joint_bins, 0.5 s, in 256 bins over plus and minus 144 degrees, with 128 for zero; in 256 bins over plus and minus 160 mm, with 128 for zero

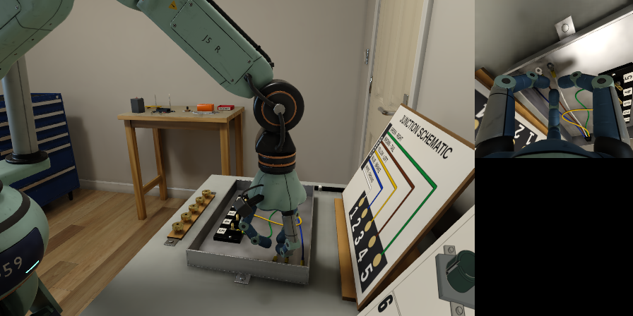R joints -11 44 83 -2 45 -113, 560 109 26, 1 0 -100, -57 82 0, 15, tips 0 -16 133, 14 8 133, -13 8 133. Torso joints 290. Base. Camera 622 -348 343, -26 91 -31, 96 26 -3

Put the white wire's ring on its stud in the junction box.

128 129 128 128 127 135 27 128 128 128 128 128 128 128 128 128 128 128 128 128
